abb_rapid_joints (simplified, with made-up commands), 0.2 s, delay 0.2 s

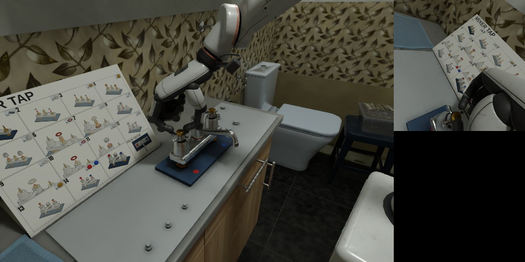R joints -8 10 115 35 37 -80, 596 175 133, 1 1 -100, 70 71 1, 10, tips 23 44 155, 25 88 156, 9 61 105, -14 57 93, -30 55 84. Torso joints 520. Base. Camera 192 515 453, 60 -61 -52, -72 -69 -2
MoveAbsJ [-7.9,9.6,114.7,34.8,37.1,-80.4], v10, fine, tool0;
g_MoveTo 9.8;
Set_thumb [23.0,43.6,154.8];
Set_index [24.8,88.1,156.5];
Set_middle [8.9,61.3,105.1];
Set_ring [-13.7,57.0,93.5];
Set_little [-29.9,55.4,84.4];
Set_torso [519.9];
Set_base [0.0,0.0,0.0];

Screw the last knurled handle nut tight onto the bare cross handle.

MoveAbsJ [-7.7,9.0,115.6,35.4,36.9,-81.0], v20, fine, tool0;
g_MoveTo 6.2;
Set_thumb [24.5,47.2,154.5];
Set_index [25.0,85.4,156.3];
Set_middle [8.8,61.4,105.4];
Set_little [-29.6,55.4,84.6];
Set_base [-0.1,0.1,0.0];
